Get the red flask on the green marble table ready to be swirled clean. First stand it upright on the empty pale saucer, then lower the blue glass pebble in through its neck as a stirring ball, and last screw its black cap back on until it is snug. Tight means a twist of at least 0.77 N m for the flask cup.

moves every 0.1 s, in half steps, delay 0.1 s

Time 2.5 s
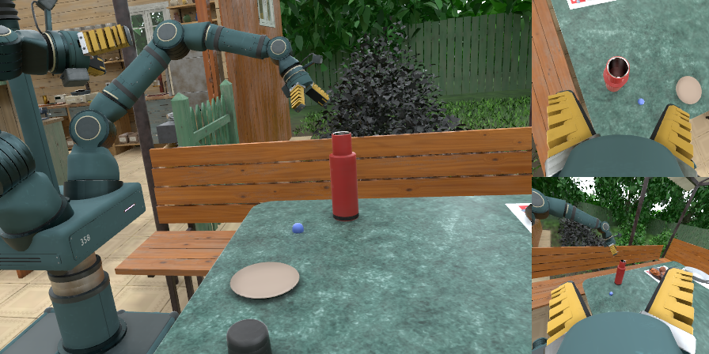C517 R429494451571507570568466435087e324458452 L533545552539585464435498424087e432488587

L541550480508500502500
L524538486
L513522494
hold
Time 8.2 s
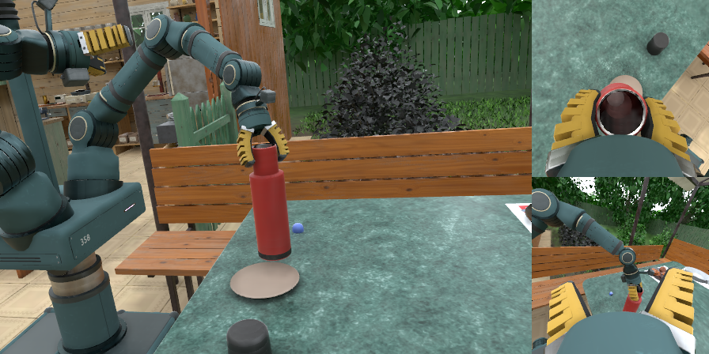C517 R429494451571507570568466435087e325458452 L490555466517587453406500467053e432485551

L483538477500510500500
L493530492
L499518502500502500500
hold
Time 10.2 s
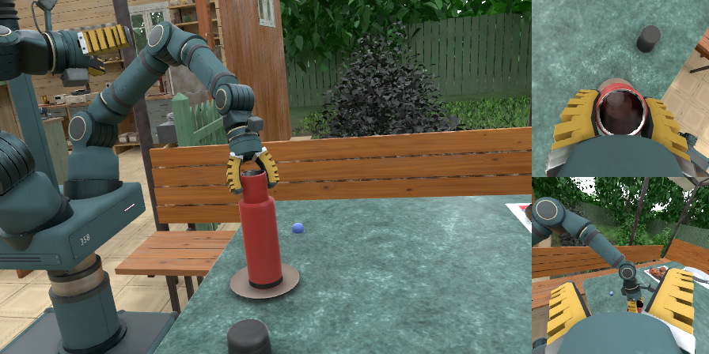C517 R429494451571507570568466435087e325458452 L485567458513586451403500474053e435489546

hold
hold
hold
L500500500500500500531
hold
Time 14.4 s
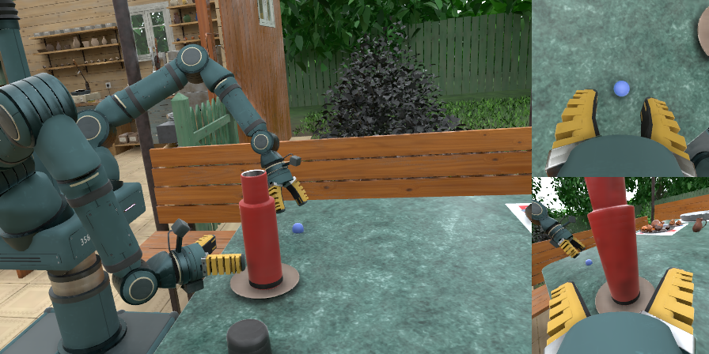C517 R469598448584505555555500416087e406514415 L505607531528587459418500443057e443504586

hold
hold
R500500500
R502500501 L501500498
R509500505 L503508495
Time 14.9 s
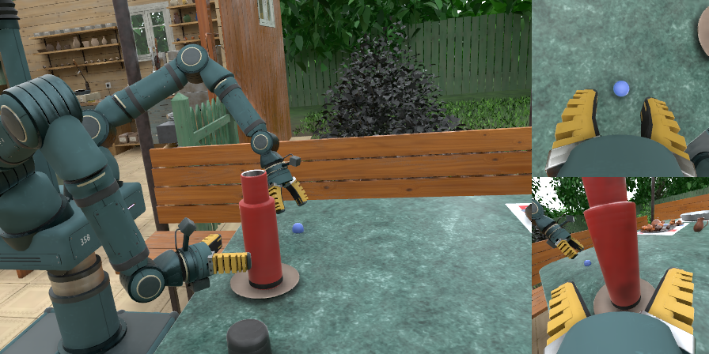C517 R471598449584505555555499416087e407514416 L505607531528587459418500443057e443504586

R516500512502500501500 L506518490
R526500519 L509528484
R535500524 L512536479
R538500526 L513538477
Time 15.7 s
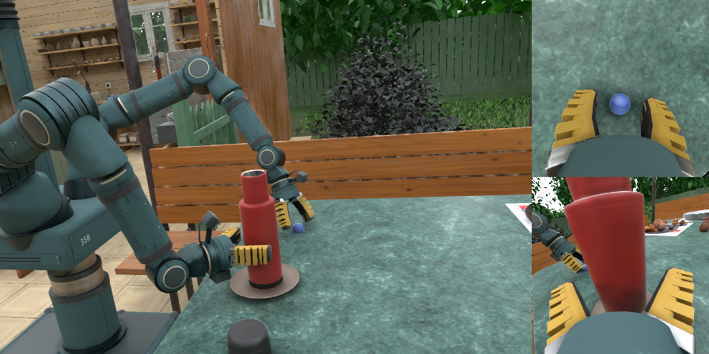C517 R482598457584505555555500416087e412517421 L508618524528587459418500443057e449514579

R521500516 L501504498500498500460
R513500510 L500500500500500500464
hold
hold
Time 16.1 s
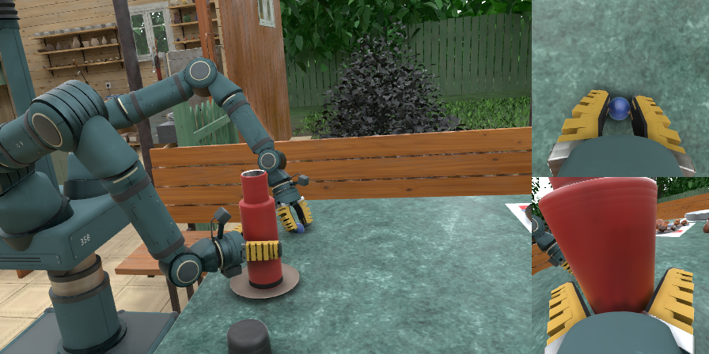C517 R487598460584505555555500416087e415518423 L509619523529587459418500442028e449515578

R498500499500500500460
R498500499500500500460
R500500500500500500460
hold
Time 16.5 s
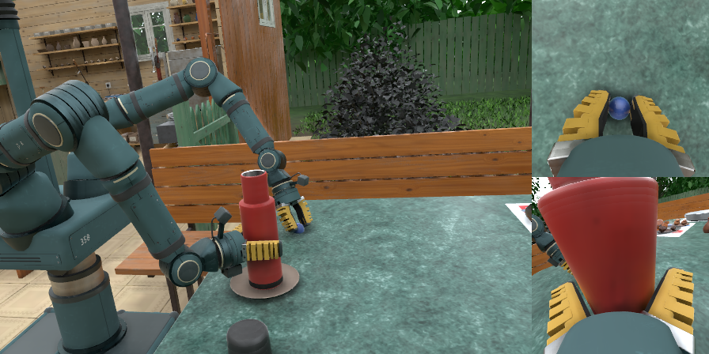C517 R487598460584505555555500416087e415518423 L509619523529587459418500443027e449515578

L500502500500500500490
R500500500500500500460
R500500500500500500490
R500500500500500500490
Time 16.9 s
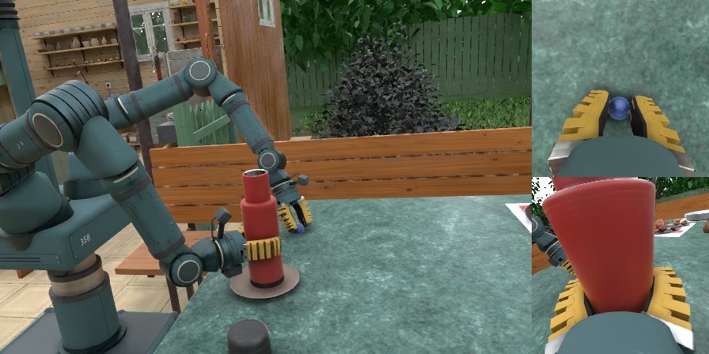C517 R487598460584505555555500416068e415518423 L509619523529586459418500443027e449515578

R500500500500500500490
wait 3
L500502500500500500504
hold
hold
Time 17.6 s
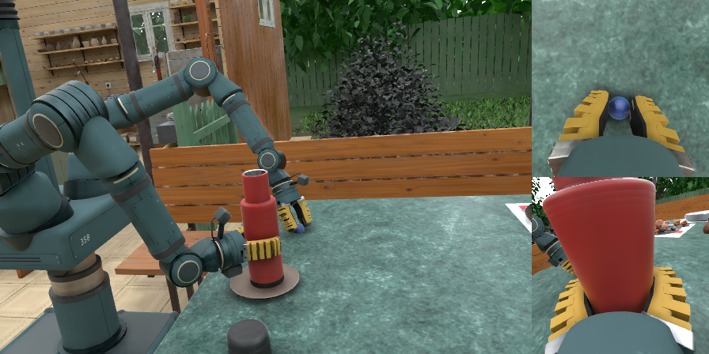C517 R487598460584505555555500416068e415518423 L509619523529586459418500443026e449514578

R501488498
R501474498
R500460500494502499500
R499456502485504494500
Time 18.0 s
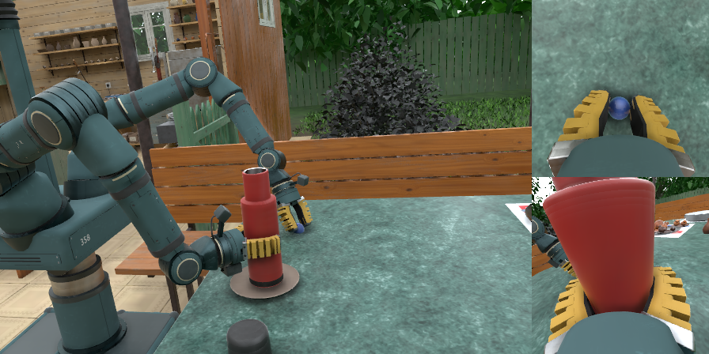C517 R487596460584505555555500416068e414516423 L509619523529586459418500443026e449514578

R500468500475508491500e495460518
R502484501470510488500e502472522 L500500500
R502494501467512486500 L500488500
R500498500467512486500 L500470500
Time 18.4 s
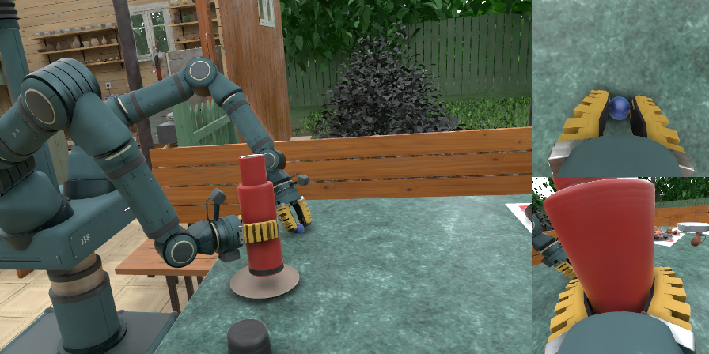C517 R487590460587508548549481415068e413508427 L509619523529586459418500443026e449514578

R499496497464512486500 L497444498498502499500
R500496500466512487500 L490426497494504499500
R500496500465512485500 L479408497485510494500
R499496502467510486500 L468398496477516492500
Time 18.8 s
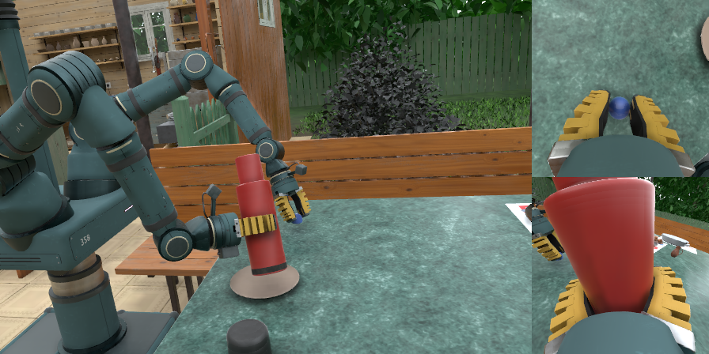C517 R487589460592510538539456419068e414505431 L508607523529585456417499444026e444505584

R499496502466512487500 L462392494474520490500e454480605
R500496500466512487500 L461390492472520489500
R500498500467512486500 L458388492468520487500
R500496500467510486500 L455392490468520487500
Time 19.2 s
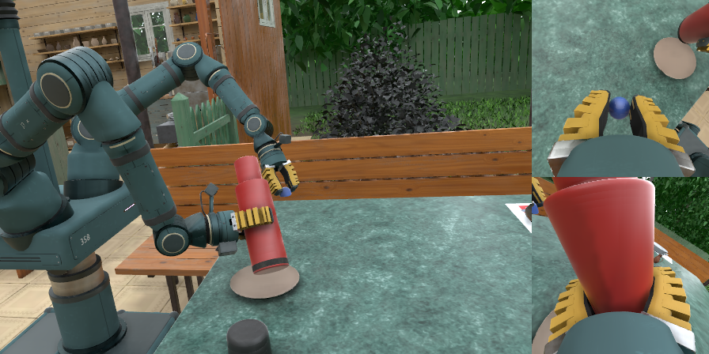C517 R487589460595510529529436429068e416504434 L501587522528575440411497454026e437502599

R500496500467512486500 L450394490468522487500
R500496500467512486500 L443400491467524488500
R500498500470510488500 L429420487466524487500e459552585
R500498500474508490500 L421446481468520487500e469566575
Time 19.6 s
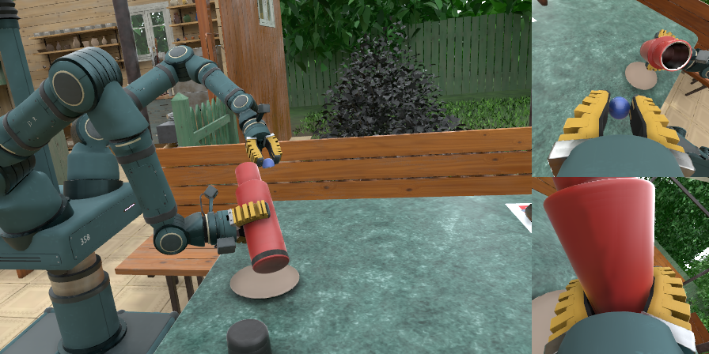C517 R487588460598506520516418445067e419504439 L490566520524558422405497468026e427504616

R500498500480508491500 L429480462474516490500
R500496500487506495500 L451506449482512495500
L476518449490508497500
R500500500498500499500 L493514464
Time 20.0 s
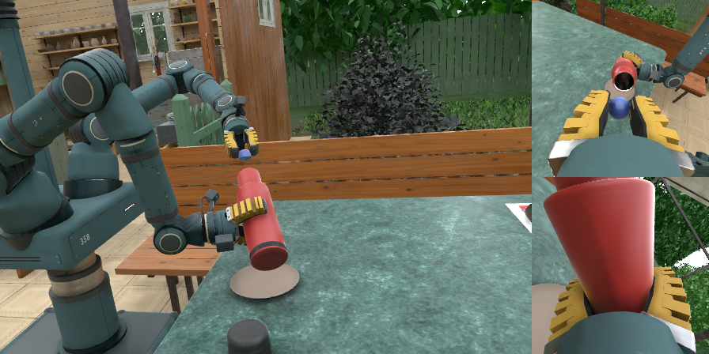C517 R487588460599502514508410458067e420505442 L476561512517541410402500481026e427517624

R499498502 L501508482
hold
hold
hold
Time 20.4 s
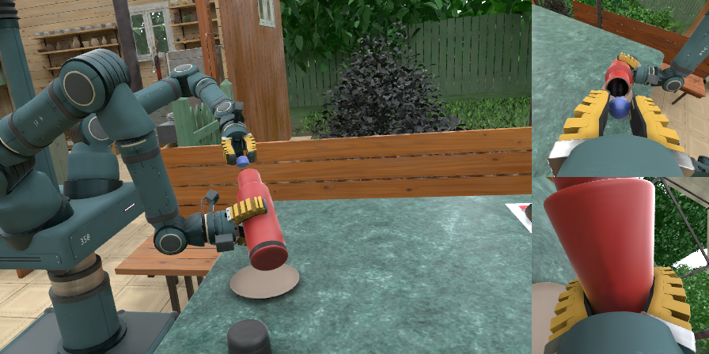C517 R487588460599502514508409458067e421505442 L476562508517540410402500481026e429518623

L501504489
L506508478
L509512468
L511512465
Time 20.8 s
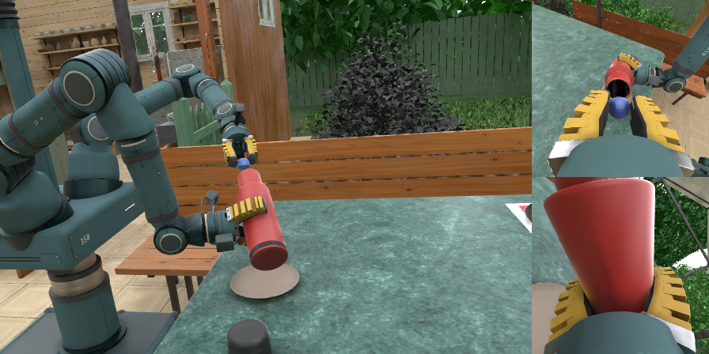C517 R487588460599502514508410458067e421505442 L477563505517540410402500482026e430518621

L510512466
L509512468
L506512473
L504510477
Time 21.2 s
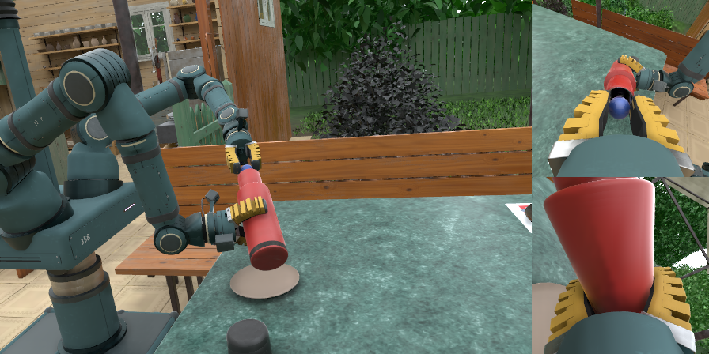C517 R487588460599502514508410458067e421505442 L479566499517540410402500482026e435519615

L502508480
L503508483
hold
L501502498500500500540
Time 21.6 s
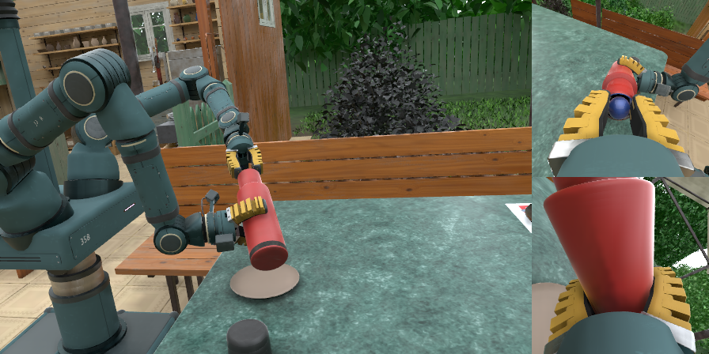C517 R487588460599502514508409458067e421505442 L480568495517540410402500482026e438520611

L500500500500500500540
L500500500500500500540
L501500498500500500540
L500500500500500500540
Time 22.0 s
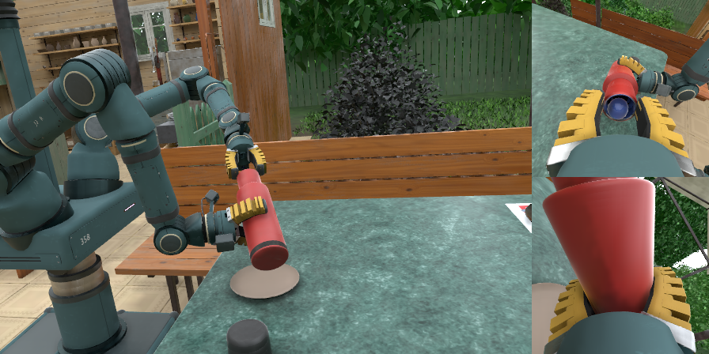C517 R487588460599502514508409458068e421505442 L480568494517540410402500482060e439520611

L500500500500498500527
hold
L498500499500500500500
hold
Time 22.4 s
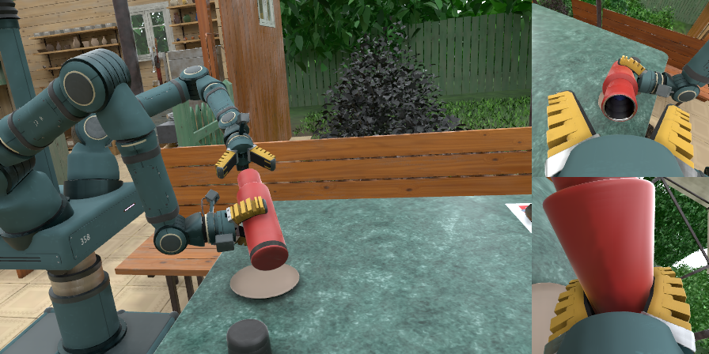C517 R487588460599502514508410458068e421505442 L480568494517540410402500481087e438520611

hold
L498496512
L495492525
R500498500503498502500 L492486542
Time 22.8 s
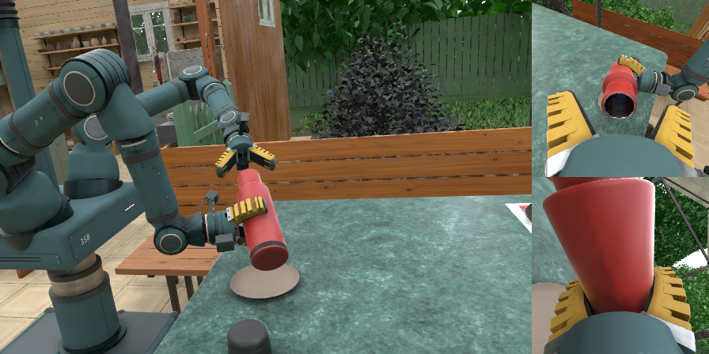C517 R487588460599502514508410458067e421505442 L479567497517540410402500481087e437520613

R500500500510496503500 L489484551498500499500
R500500500518494508500 L489492556496500500500
R498500499526492510500 L489502551492502498500
R500498500532490513500 L495520529488502498500
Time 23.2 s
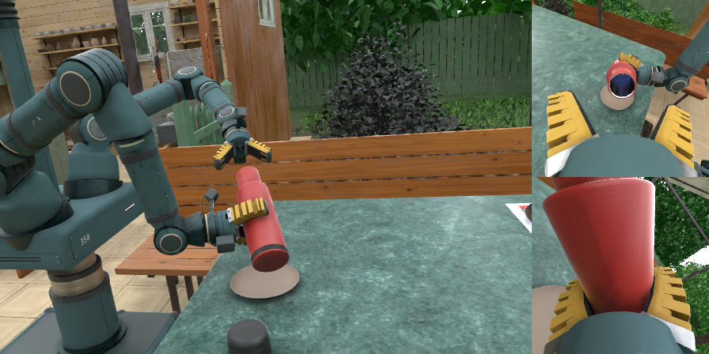C517 R487588460598504517513414450067e420505441 L477565506517539409402500481087e432520620

R500500500533488514500 L499534502486502497500
R500500500534488513500 L504540481485500498500
R498500499536488514500 L506540478487500499500
R498500499535488515500 L504540477488502498500
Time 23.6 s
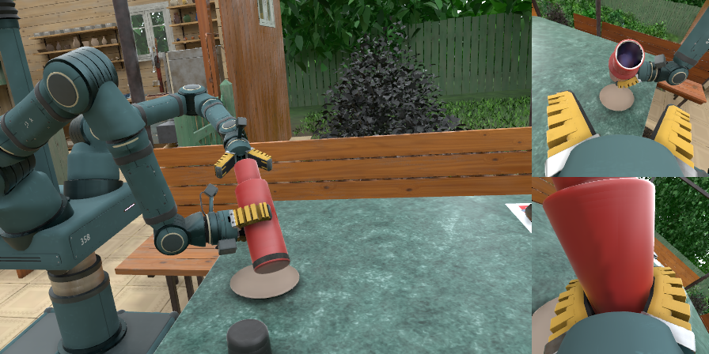C517 R487589460596508528526433431067e416504435 L478573506517528406402499482087e432539625

R500500500535488515500 L504538477488502498500
R500500500536488514500 L505540475488500498500
R500500500536488514500 L505538475488500498500
R499498502536488514500 L503538474488500498500
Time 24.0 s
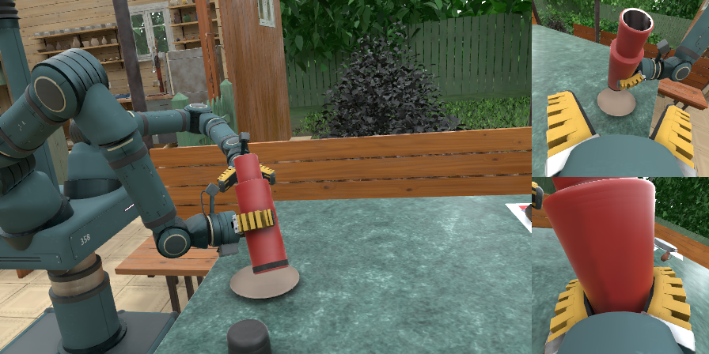C517 R487589460592510538538456419067e414505430 L478581501517519403401500483087e433556622

R500500500535488515500 L504538477488500498500e495588481
R500500500536488514500 L504538477488502498500e492588477
R500500500534488513500 L505536475488502498500e490584473
R498502499533488514500 L507534472489500499500e493572468
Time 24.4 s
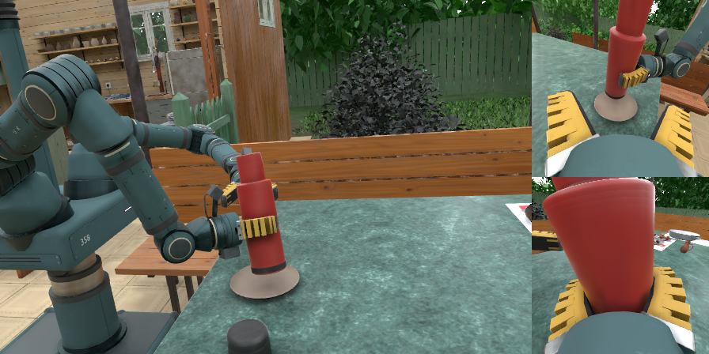C517 R487589460587508548548481415067e412508425 L480589496516511402401500484087e432573618

R500506500530490512500 L504532468492500498500
R498516499523492508500 L506526465494500499500
R499524502513496505500 L507522463496500500500
R499528502505498503500 L506516465
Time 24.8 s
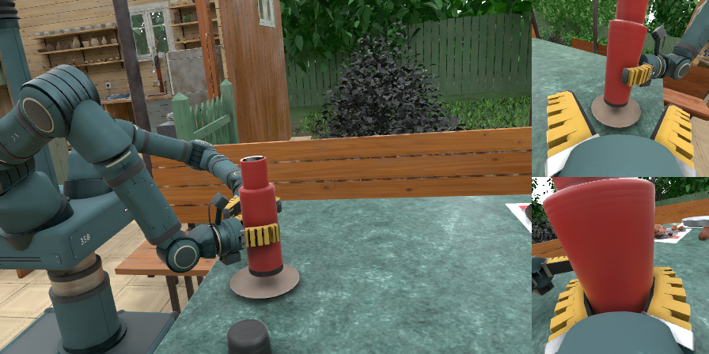C517 R487591460584505554554498416067e412511423 L481594490516506401401500484087e432582612

R500528500 L504512468
R498526499 L504508472
R498524499 L502506476
R500512500 L501502487
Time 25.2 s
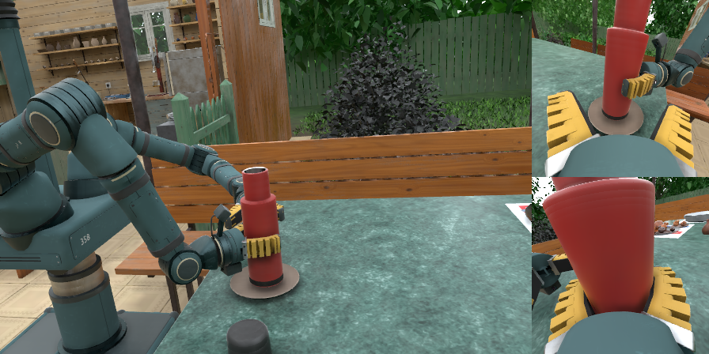C517 R487598460584505554554500416067e414518422 L482597483516505401401500484087e434585605

R500504500500500500513
hold
hold
R502504501500500500500
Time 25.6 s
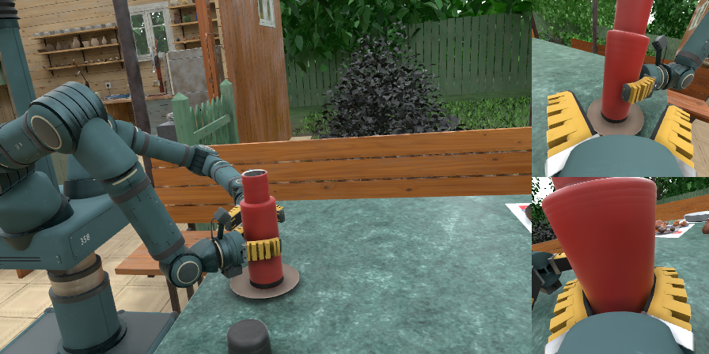C517 R487598460584505554554500416086e414519422 L482597482516505401401500484087e435585605

L500500500
R500500500
hold
hold
hold
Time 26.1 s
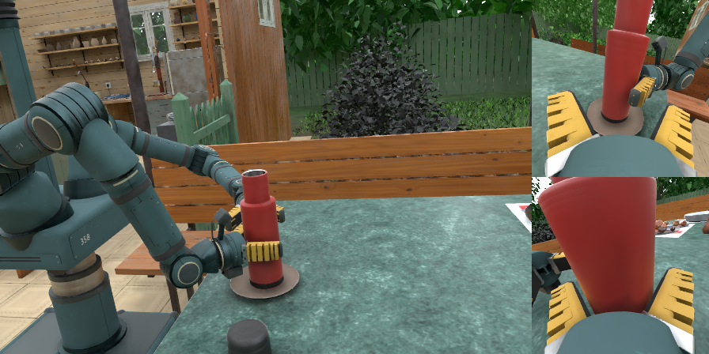C517 R487598460584504554554500416087e414519422 L482597482516505401401500484087e435585605

R490500494
R477498484
R457498471e483486486
R442496460499500502500
R438496451495498504500
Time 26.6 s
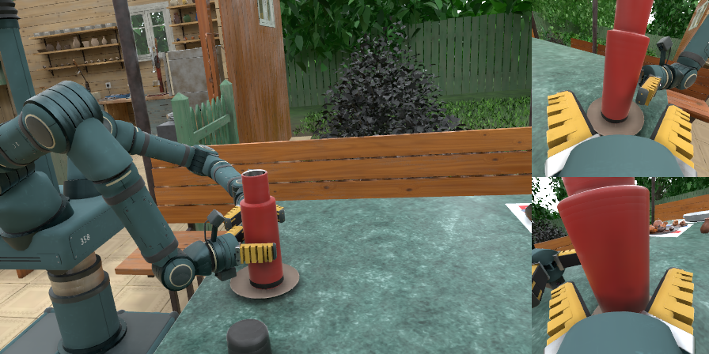C517 R482598457584505554554500416087e412517420 L482597482516505401401500484087e435585605

R442494444491496508500
R458494440484494516500
R479492444478492522500
R494492446472490525500
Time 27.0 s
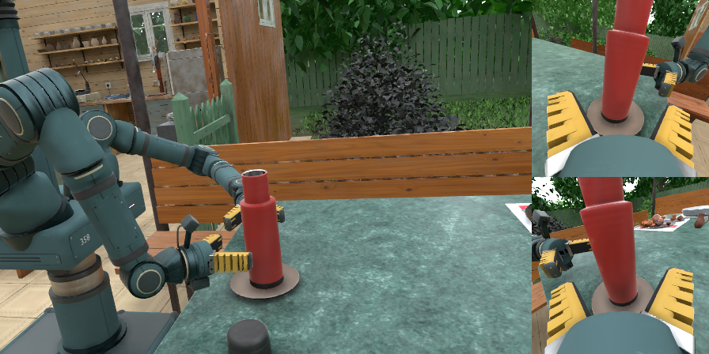C517 R471597446582513555556498417087e406510416 L482597482516505401401500484087e435585605

R503494454471490527500
R510494455471492527500
R511494456473492528500
R512494454473490528500
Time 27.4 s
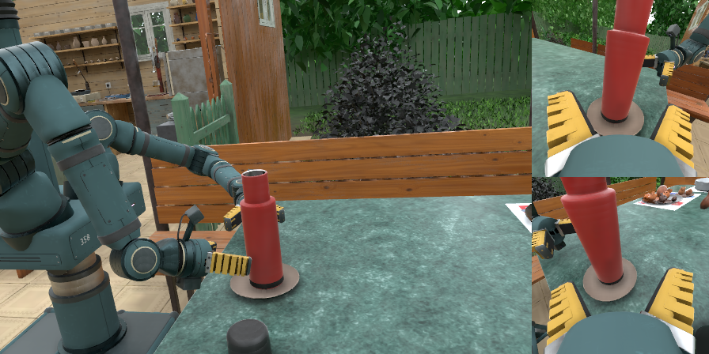C517 R471596435572542555563493423087e402498422 L482597482516505401401500484087e435585605

R511494456471490527500
R511492456471490527500
R509494457471492527500
R510494455471492527500
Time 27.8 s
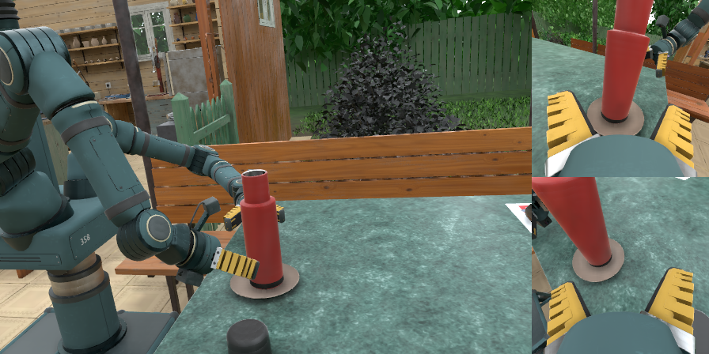C517 R473594426558565549570491429087e404493429 L482597482516505401401500484087e435585605

R511494456474492526500
R510494458474490526500e534502549
R510494458471490527500
R510494458471490527500
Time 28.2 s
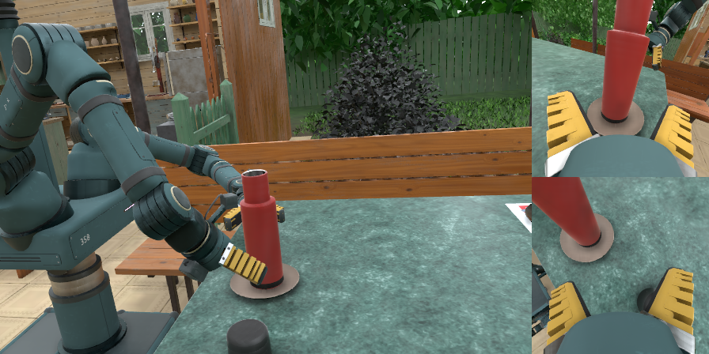C517 R475593417544581539575491434087e408492435 L482597482516505401401500484087e435585605

R510494455471492527500
R510496455473492528500
R511494456473490528500
R511496456471490527500
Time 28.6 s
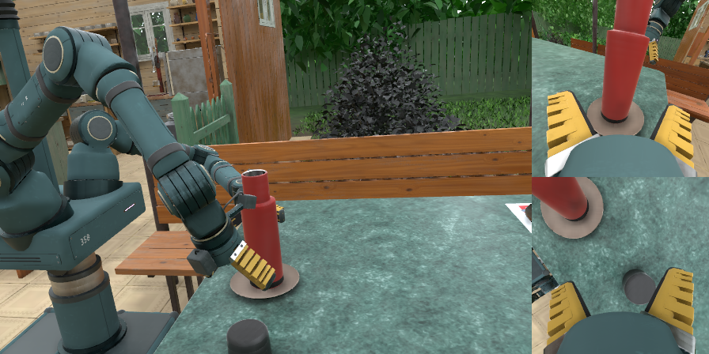C517 R477592407522595522581494442087e418498446 L482597482516505401401500484087e435585605

R510500455472492525500
R508516461475492525500
R507534467479492520500
R505540480486496513500
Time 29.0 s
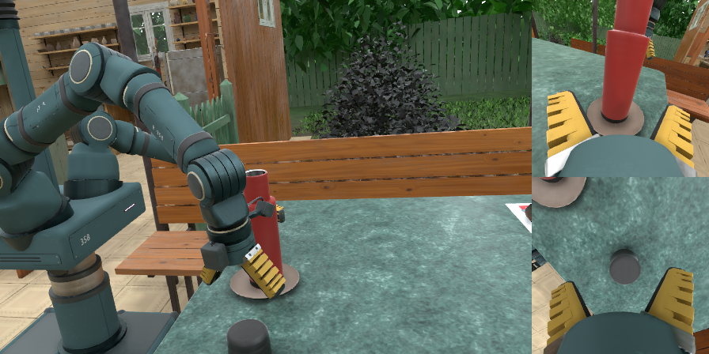C517 R479593399503600504585499448087e424508449 L482597482516505401401500484087e435585605

R501534489
R499520497
hold
hold
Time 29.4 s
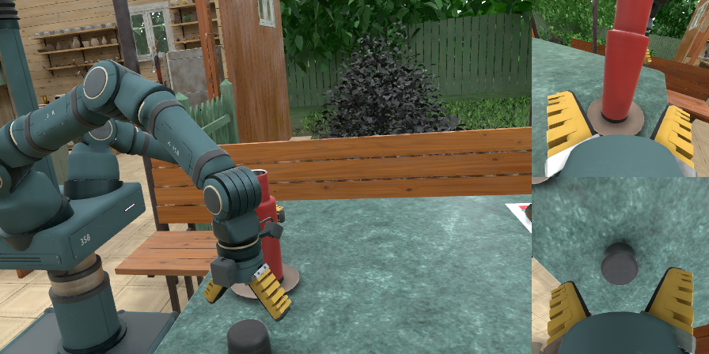C517 R479599396500600500586500449087e426512449 L482597482516505401401500484087e435585605

hold
R500508500 L502500488
R498520499 L506502473
R497532498 L507504456
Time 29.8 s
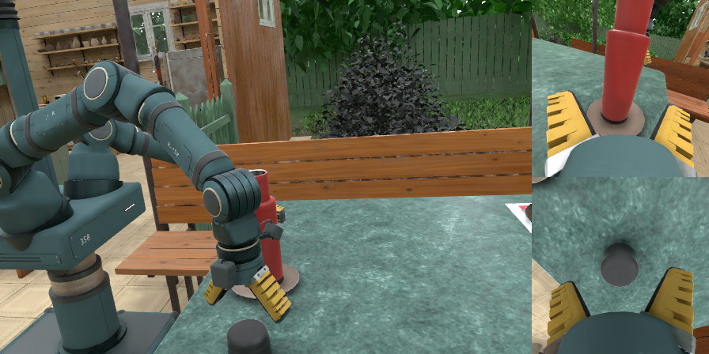C517 R479601396500600500586500449087e426513449 L482597480516505401401500484087e436585602

R495538497 L508504445498500499500
R495542497 L510502439
R498544496 L511504435
R499536497 L511504437
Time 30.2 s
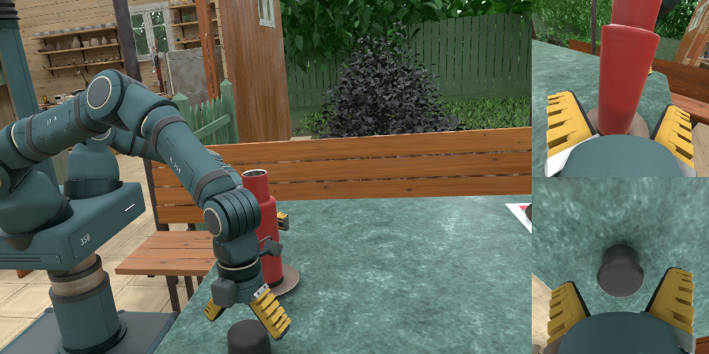C517 R478608396500600500586500449087e427516448 L484597469516504401401500484087e439587595

R498526499 L507504439
R498512499 L507502451
L506502465
R500500500 L504500481
